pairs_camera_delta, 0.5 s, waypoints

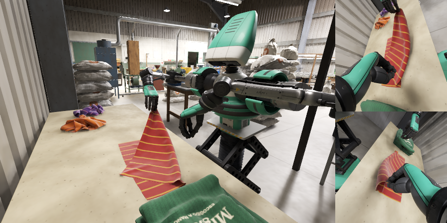R -80 -17 960, -2 96 29, 38 28 -88, 0, tips 15 45 124, 22 53 126, 3 49 125, -13 47 121, -28 49 109. L 93 87 633, -1 96 28, 81 17 -55, 0, tips 13 -44 122, 23 -50 126, 4 -51 125, -12 -51 122, -27 -53 109. Base. Camera 1268, 1 -96 -29

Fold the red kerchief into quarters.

R: position x=-51 y=+20 z=-23 rotation rx=+0.0 ry=-0.5 rz=-0.3 thumb thumb_x=+6 thumb_y=+38 thumb_z=-22 index index_x=-3 index_y=-25 index_z=-13 middle middle_x=+2 middle_y=-10 middle_z=-5 ring ring_x=+0 ring_y=+0 ring_z=+0 | L: position x=-48 y=+20 z=-23 rotation rx=+0.3 ry=-0.4 rz=+0.0 grip=+1 thumb thumb_x=+1 thumb_y=+0 thumb_z=+0 index index_x=+0 index_y=+0 index_z=+0 middle middle_x=+0 middle_y=+1 middle_z=-1 ring ring_x=+0 ring_y=+0 ring_z=+0 little little_x=+0 little_y=+0 little_z=+0 | base forward=+0 left=+0 turn_left=+0.0
